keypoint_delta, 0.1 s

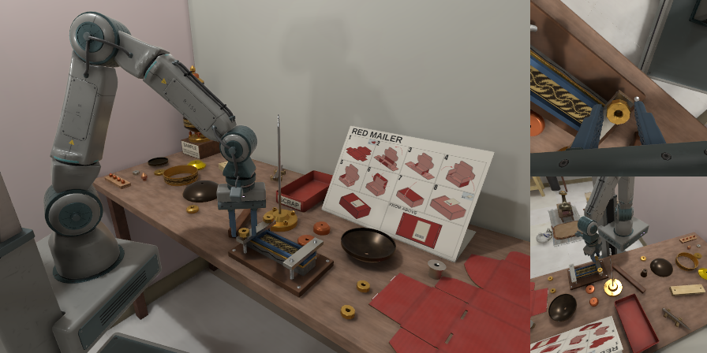R -66 446 691, -1 100 0, -100 -1 -5, 37. Base. Camera 528, -1 40 92, 100 3 0

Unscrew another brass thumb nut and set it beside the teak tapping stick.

R500500501496500473505500524 B500500500
